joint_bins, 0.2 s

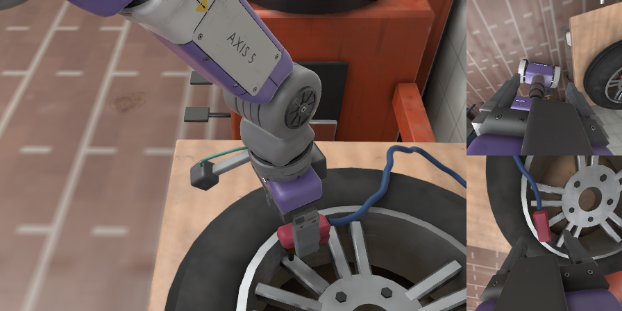R joints 29 29 -11 105 -24 26 23, 393 -467 215, 12 -10 -99, -66 -75 0, 75. L joints -35 29 -5 89 -15 73 36, 430 -2 453, 0 0 -100, 0 -100 0, 94. Torso joints 228. Camera 30 -586 735, 60 33 -73, 46 -89 -3

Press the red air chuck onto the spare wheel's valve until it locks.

123 110 129 132 130 143 127 255 128 128 128 128 128 128 128 255 128
